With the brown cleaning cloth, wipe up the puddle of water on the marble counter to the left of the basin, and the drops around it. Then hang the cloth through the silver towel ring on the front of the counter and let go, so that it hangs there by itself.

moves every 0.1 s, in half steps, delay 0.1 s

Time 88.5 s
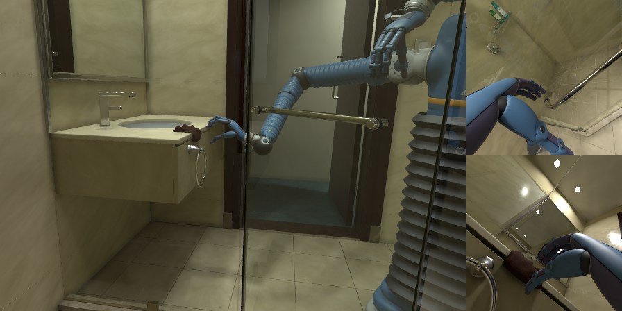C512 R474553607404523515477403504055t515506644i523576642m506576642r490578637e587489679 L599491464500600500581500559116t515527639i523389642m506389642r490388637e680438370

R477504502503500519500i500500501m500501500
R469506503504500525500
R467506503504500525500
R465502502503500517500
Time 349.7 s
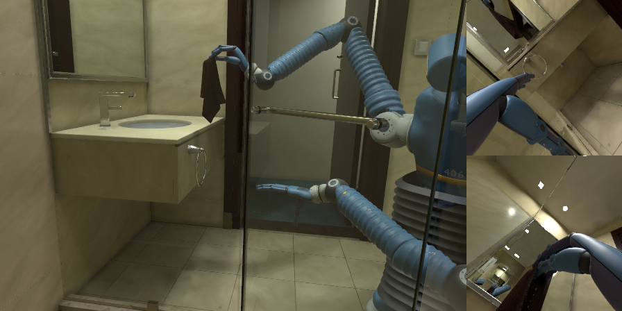C512 R476473600401509506491400500000t515533644i523547643m506547643r489542637e630434642 L548618547451584524575555463116t515527639i527339611m504327617r482337612e635607411

hold
hold
hold
hold
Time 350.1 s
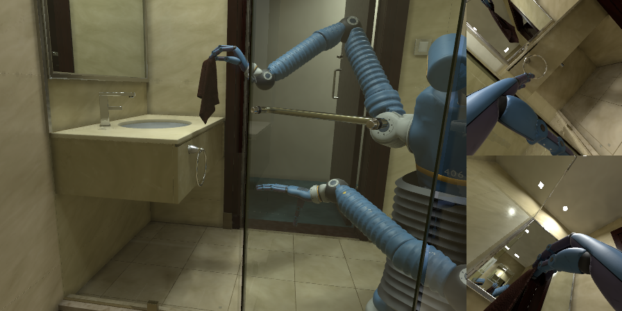C512 R476473600401509506491400500000t515533644i523547643m506547643r489542637e630434642 L548618547451584524575555463116t515527639i527339611m504327617r482337612e635607411

hold
hold
hold
hold
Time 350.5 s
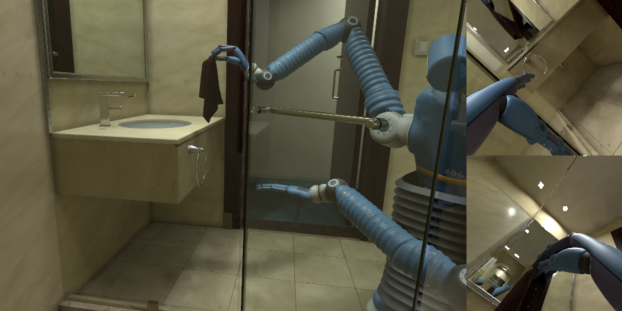C512 R476473600401509506491400500000t515533644i523547643m506547643r489542637e630434642 L548618547451584524575555463116t515527639i527339611m504327617r482337612e635607411

hold
hold
hold
hold
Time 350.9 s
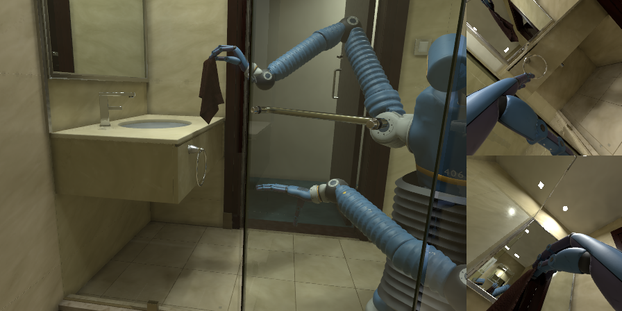C512 R476473600401509506491400500000t515533644i523547643m506547643r489542637e630434642 L548618547451584524575555463116t515527639i527339611m504327617r482337612e635607411

hold
hold
hold
hold
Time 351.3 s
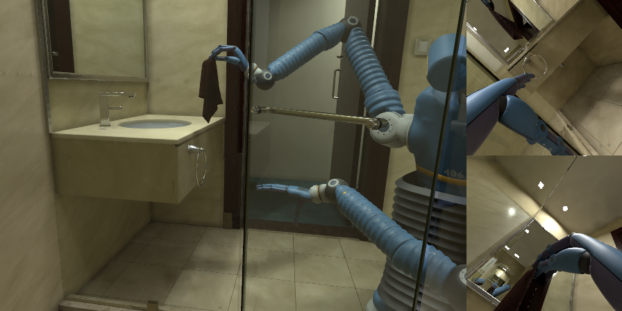C512 R476473600401509506491400500000t515533644i523547643m506547643r489542637e630434642 L548618547451584524575555463116t515527639i527339611m504327617r482337612e635607411

hold
hold
hold
hold
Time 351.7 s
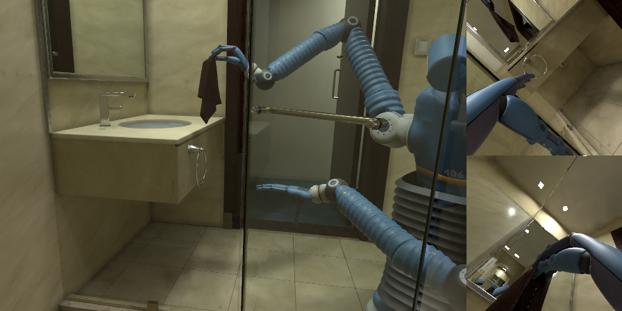C512 R476473600401509506491400500000t515533644i523547643m506547643r489542637e630434642 L548618547451584524575555463116t515527639i527339611m504327617r482337612e635607411

hold
hold
hold
hold
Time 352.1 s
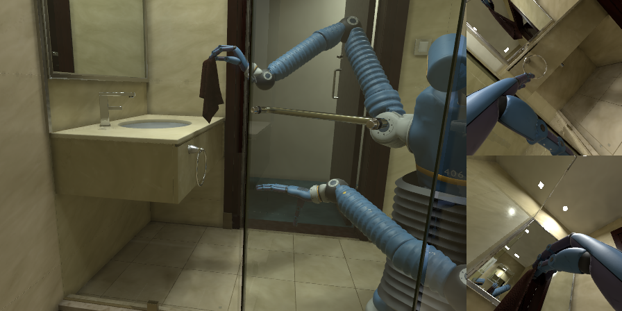C512 R476473600401509506491400500000t515533644i523547643m506547643r489542637e630434642 L548618547451584524575555463116t515527639i527339611m504327617r482337612e635607411

hold
hold
hold
hold
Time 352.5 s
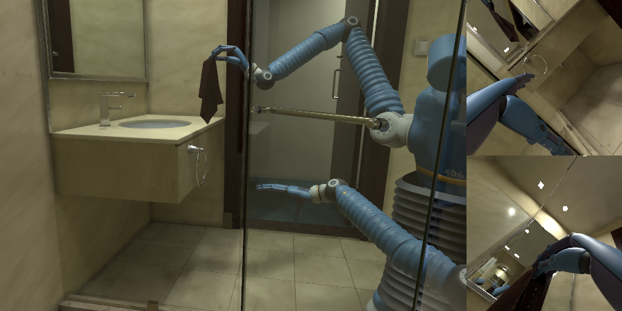C512 R476473600401509506491400500000t515533644i523547643m506547643r489542637e630434642 L548618547451584524575555463116t515527639i527339611m504327617r482337612e635607411

hold
hold
hold
hold
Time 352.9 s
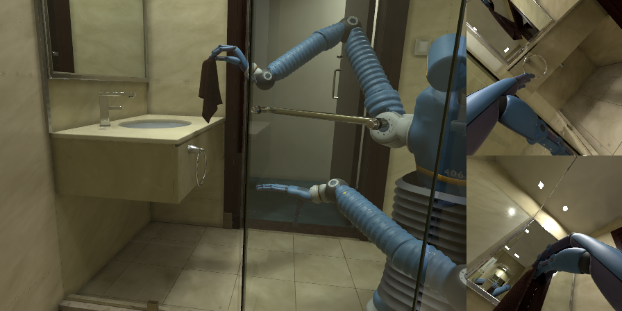C512 R476473600401509506491400500000t515533644i523547643m506547643r489542637e630434642 L548618547451584524575555463116t515527639i527339611m504327617r482337612e635607411

hold
hold
hold
hold
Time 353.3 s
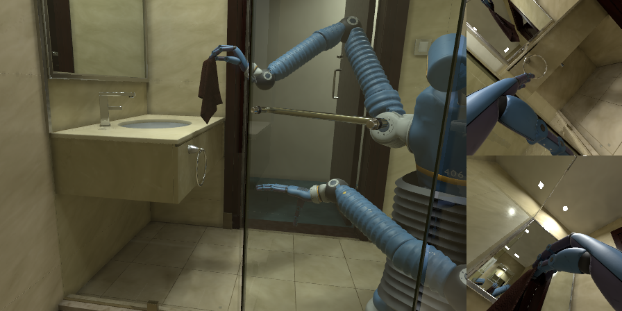C512 R476473600401509506491400500000t515533644i523547643m506547643r489542637e630434642 L548618547451584524575555463116t515527639i527339611m504327617r482337612e635607411

hold
R504496501e486514514
Re487536544
Re485558568
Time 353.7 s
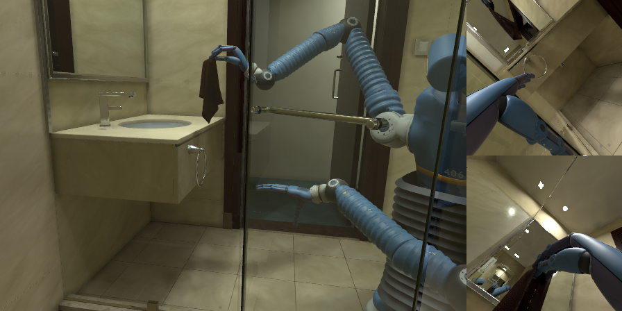C512 R476474600401509506491400500000t515533644i523547643m506547643r489542637e630434643 L548618547451584524575555463116t515527639i527339611m504327617r482337612e635607411

Re481570576
R502496498500500500500e480574574
Re478576569
Re477578565
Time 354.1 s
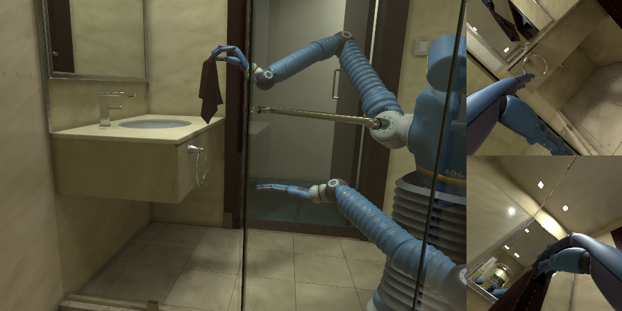C512 R476474601401509507491400500000t515533644i523547643m506547643r489542637e629447658 L548618547451584524575555463116t515527639i527339611m504327617r482337612e635607411

Re476582561
Re474584557
Re473584552
Re472584548
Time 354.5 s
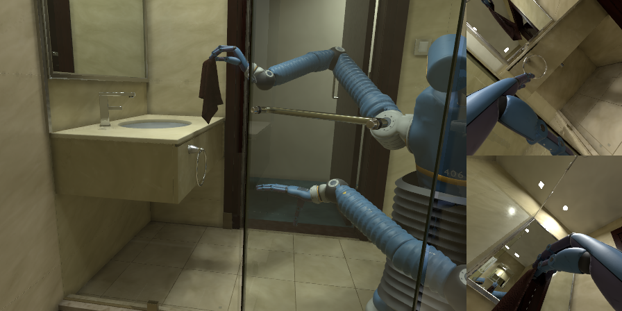C512 R476474600401509507491400500000t515533644i523547643m506547643r489542637e625467673 L548618547451584524575555463116t515527639i527339611m504327617r482337612e635607411

Re470586544
Re471586540
Re470584534
Re471582530
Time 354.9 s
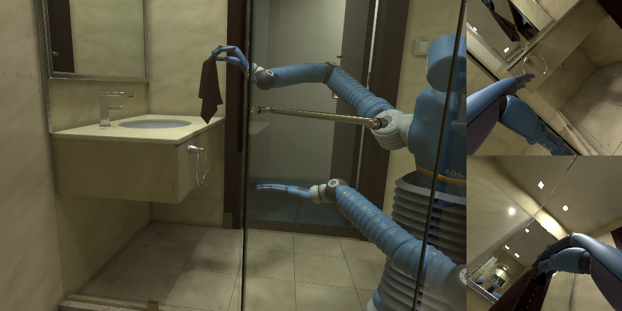C512 R476474600401509507491400500000t515533644i523547643m506547643r489542637e621484682 L548618547451584524575555463116t515527639i527339611m504327617r482337612e635607411

Re469580525
Re470578521
Re471572515
R502496498e476558510
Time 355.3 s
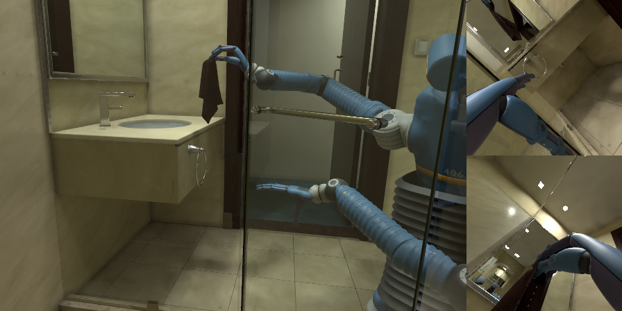C512 R476474601401509507491400500000t515533644i523547643m506547643r489542637e616499687 L548618547451584524575555463116t515527639i527339611m504327617r482337612e635607411

Re483534503
hold
R504494499
hold
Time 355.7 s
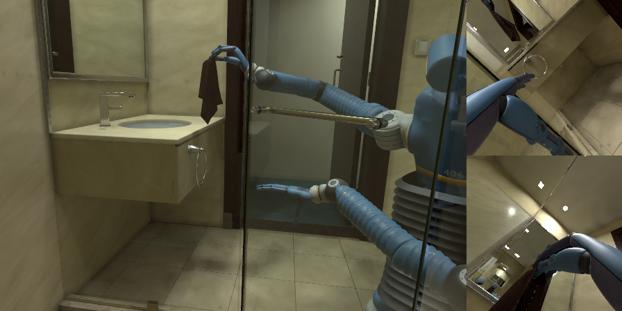C512 R476474600401509507491400500000t515533644i523547643m506547643r489542637e615503687 L548618547451584524575555464116t515527639i527339611m504327617r482337612e635607411

hold
hold
hold
hold
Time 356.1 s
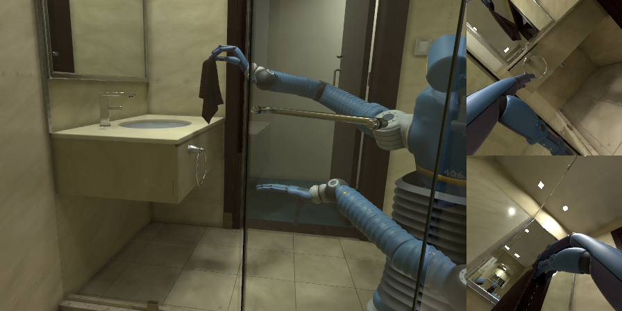C512 R476474600401509507491400500000t515533644i523547643m506547643r489542637e615503687 L548618547451584524575555463116t515527639i527339611m504327617r482337612e635607411

hold
hold
hold
hold
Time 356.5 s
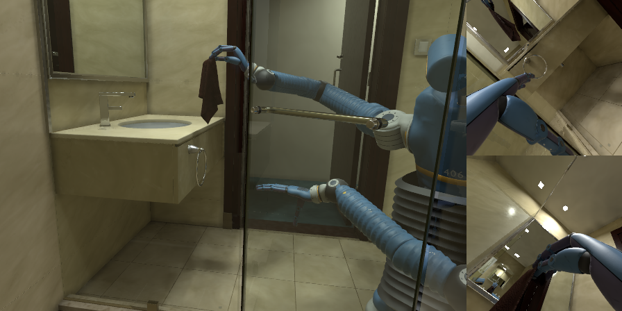C512 R476474600401509507491400500000t515533644i523547643m506547643r489542637e615503687 L548618547451584524575555463116t515527639i527339611m504327617r482337612e635607411

hold
hold
hold
hold
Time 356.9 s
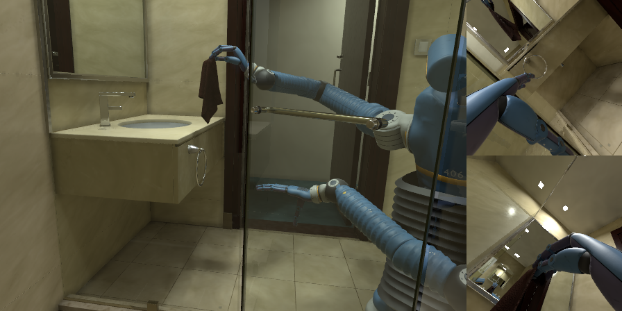C512 R476474600401509507491400500000t515533644i523547643m506547643r489542637e615503687 L548618547451584524575555463116t515527639i527339611m504327617r482337612e635607411

hold
hold
hold
hold
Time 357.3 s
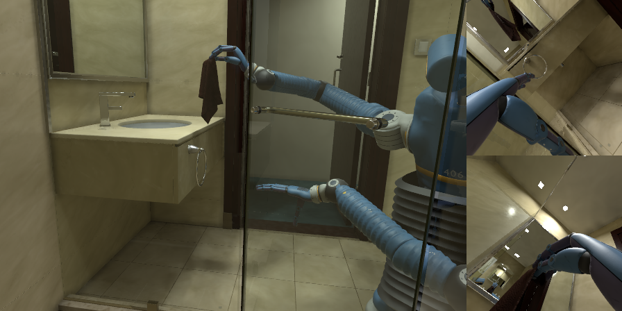C512 R476474600401509507491400500000t515533644i523547643m506547643r489542637e615503687 L548618547451584524575555463116t515527639i527339611m504327617r482337612e635607411

hold
hold
hold
hold
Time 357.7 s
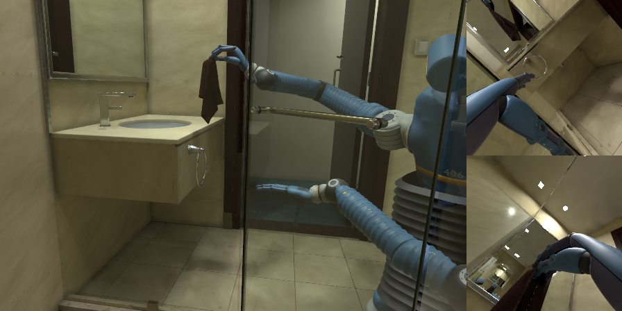C512 R476474600401509507491400500000t515533644i523547643m506547643r489542637e615503687 L548618547451584524575555463116t515527639i527339611m504327617r482337612e635607411

hold
hold
R498492502499492504500
R491490503499484506500
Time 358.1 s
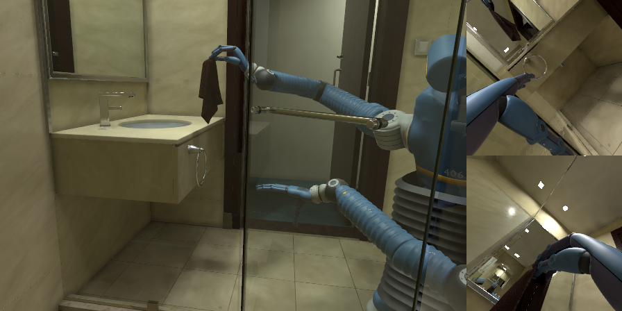C512 R476473600401509506491400500000t515533644i523547643m506547643r489542637e615503687 L548618547451584524575555463116t515527639i527339611m504327617r482337612e635607411

R485488506498478510500
R481486507498472512500
R476486508498468514500
R468486509498468514500
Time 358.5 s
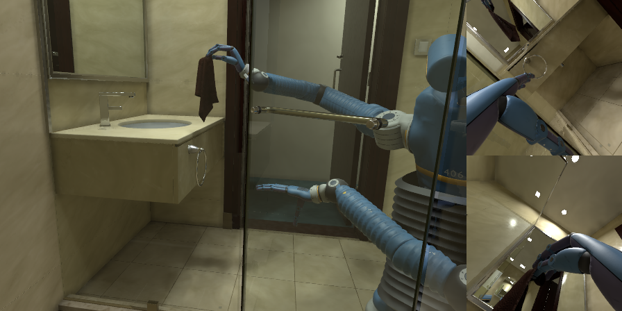C512 R472471601401502488498400500000t515533644i523547643m506547643r489542637e616507689 L548618547451584524575555463116t515527639i527339611m504327617r482337612e635607411

R440486510499474508500
R411488512500480502500
R397488511500482498500e412558471
R394488513500482498500
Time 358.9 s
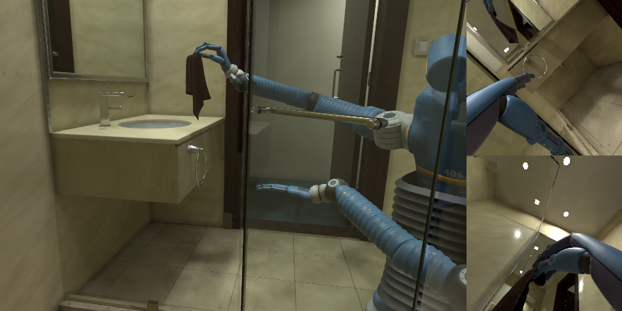C512 R456470602405498470502400501000t515533644i523547643m506547643r489542637e607518688 L548618547451584524575555463116t515527639i527339611m504327617r482337612e635607411

R398486513500482500500
R401488512500484500500
R413488510500486500500
R430490509500488500500
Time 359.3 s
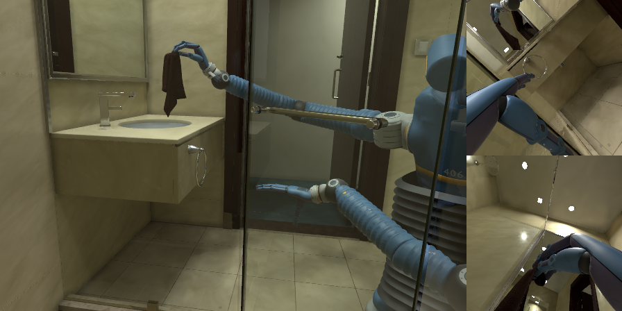C512 R434469604409499458501400500000t515533644i523547643m506547642r489542637e588529679 L548618547451584524575555463116t515527639i527339611m504327617r482337612e635607411

R440490508500490500500
R440492506503494496500
R439494504503500492500
R439492504503504492500
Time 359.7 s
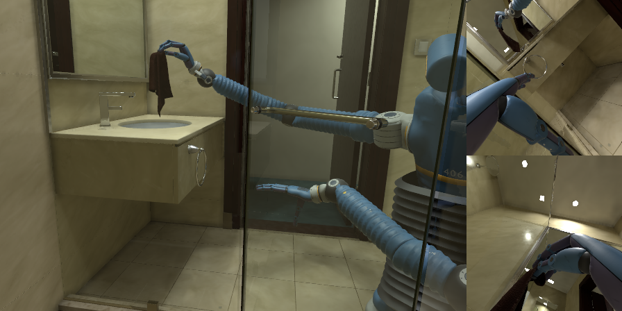C512 R420468606412502452498400499000t515533644i523547643m506547642r489542637e574534670 L548618547451584524575555464116t515527639i527339611m504327617r482337612e635607411

R439492504505504493500
R436492506506504491500
R434490505506506491500e447490442
R433490503506508491500e443484438
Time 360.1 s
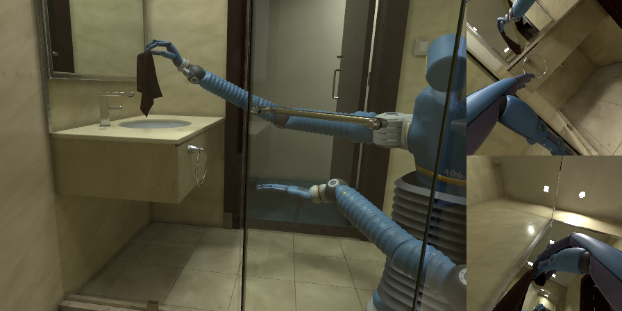C512 R405468607411509455492400496000t515533644i523547643m506546642r489542637e563536660 L548618547451584524575555463116t515527639i527339611m504327617r482337612e635607411

R426494504506508489500e444474432
R422494505506508487500e443460426
R426492506506514487500e446460422
R430494505504524488500e451468427
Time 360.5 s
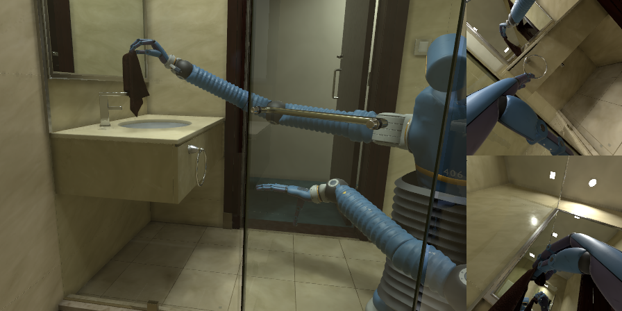C512 R389469609410519460483402493000t515533644i523547643m506546642r489542637e552529647 L548618547451584524575555463116t515527639i527339611m504327617r482337612e635607411

R437496504503530492500
R445496503503532492500
R455496501503530494500
R467492501501524496500
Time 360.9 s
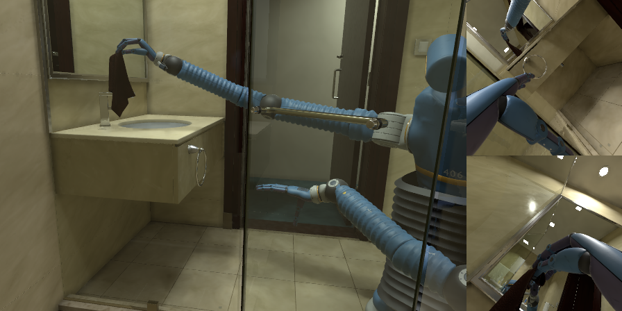C512 R373469611405525482475403495000t515533644i523547643m506546642r489542637e544520631 L548618547451584524575555463116t515527639i527339611m504327617r482337612e635607411

R476498500501518496500
R484496501500512498500
R494492501500506498500
hold
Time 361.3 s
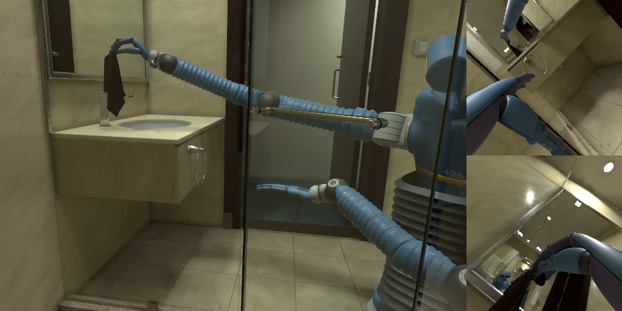C512 R369470612404527490473404498000t515533644i523547643m506547642r489542637e541518626 L548618547451584524575555463116t515527639i527339611m504327617r482337612e635607411

R506490499502502500500
hold
hold
hold
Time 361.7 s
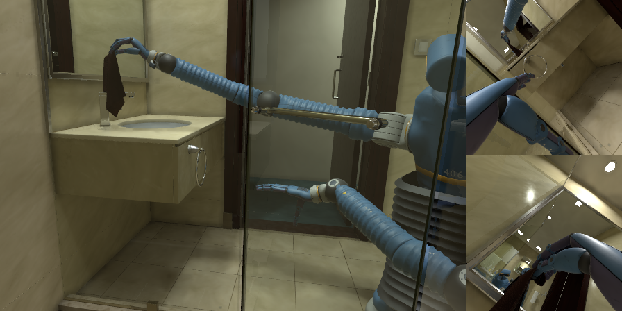C512 R368470612404528492472404497000t515533644i523547643m506547642r489542637e541517625 L548618547451584524575555464116t515527639i527339611m504327617r482337612e635607411

R508490499
hold
hold
hold
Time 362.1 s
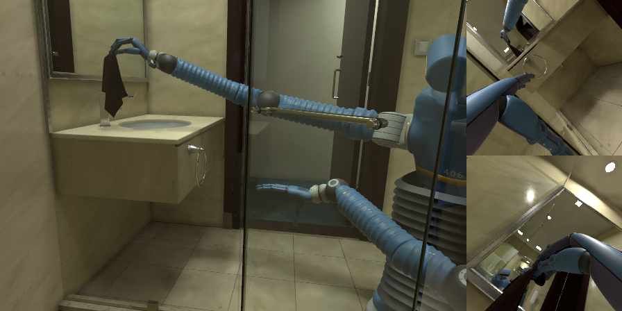C512 R369470612404528492472404497000t515533644i523547643m506547642r489542637e541517625 L548618547451584524575555463116t515527639i527339611m504327617r482337612e635607411

hold
hold
R503506496499502496500
R499522494499504492500
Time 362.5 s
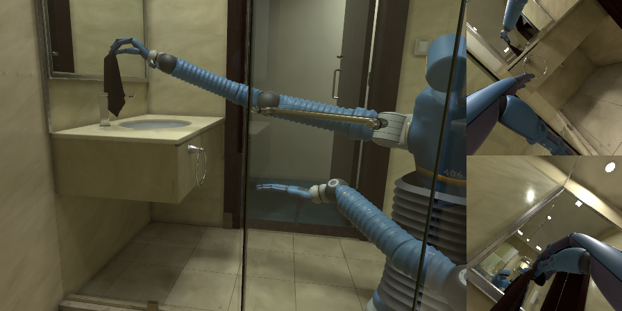C512 R368470612404528492472404497000t515533644i523547643m506547642r489542637e541517625 L548618547451584524575555463116t515527639i527339611m504327617r482337612e635607411

R497538491500508488500
R497552491501510482500
R501560492501510480500
R507562493501510480500
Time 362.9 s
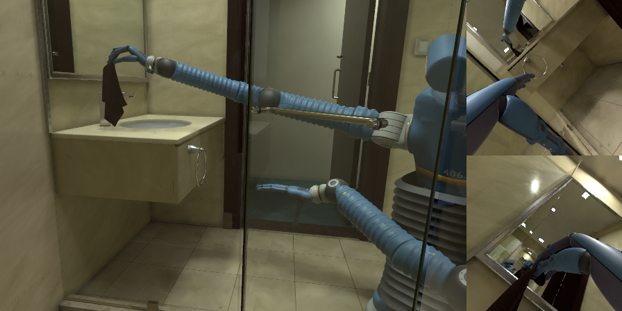C512 R367483610408540498460408500000t515533644i523547643m506547642r489542637e543513628 L548618547451584524575555463116t515527639i527339611m504327617r482337612e635607411

R515568494500510478500
R525566494499506480500
R536562492499504480500
R540560490499504480500
